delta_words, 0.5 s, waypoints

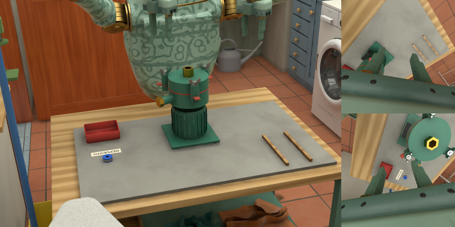R -50 464 1533, 0 100 0, 77 0 -64, 54. L 261 493 1569, -1 100 0, 73 1 -68, 54. Base. Camera 836, -2 45 89, 100 4 0

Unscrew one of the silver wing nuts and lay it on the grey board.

R right 4 down 12 near 16 cw 63 tipleft 1 L left 20 down 15 near 5 cw 66
